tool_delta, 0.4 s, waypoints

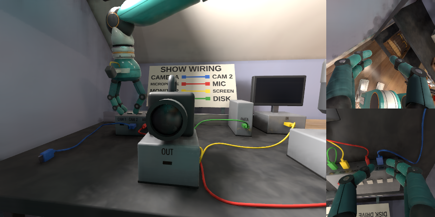R -105 57 450, 3 98 18, -98 -1 19, 25, tips 0 -22 146, 12 20 146, -12 20 146. L -273 388 -38, -7 72 70, 73 -44 52, 40, tips 0 29 145, 12 -28 146, -12 -28 146. Base. Camera 935, 0 12 99, 100 0 0

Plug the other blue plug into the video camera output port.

R522523488494505554499t500500500i500500500m500500500 L500500500500500500499t500500499i500500500m500500500 B500500500
